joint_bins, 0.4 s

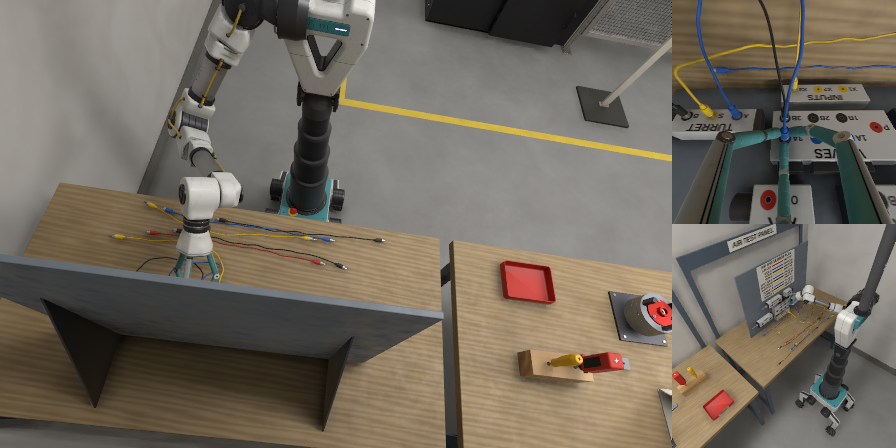R joints 24 28 -29 109 12 -78 -24, 693 -240 971, 70 -1 -72, 37 86 34, 14, tips 0 -10 200, 11 7 198, -14 8 199. Torso joints 456. Base. Camera 911 23 1964, -45 7 -89, -10 99 13

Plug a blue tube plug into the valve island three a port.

128 128 128 128 128 128 128 24 128 120 130 136 137 131 127 129 128 128 128 128 128
